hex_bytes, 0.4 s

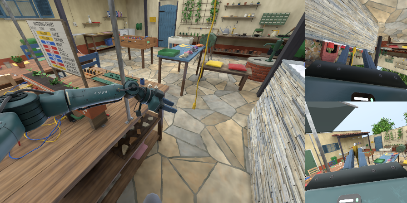R 174 -392 442, -24 -30 92, 97 0 25, 13. L 90 337 429, 85 51 11, -13 -1 99, 40. Base. Head 0 35. Camera 579, 0 58 82, 100 0 0

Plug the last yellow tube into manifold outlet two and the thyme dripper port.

800800800800800800FF6800800800800800800A24800800800800800
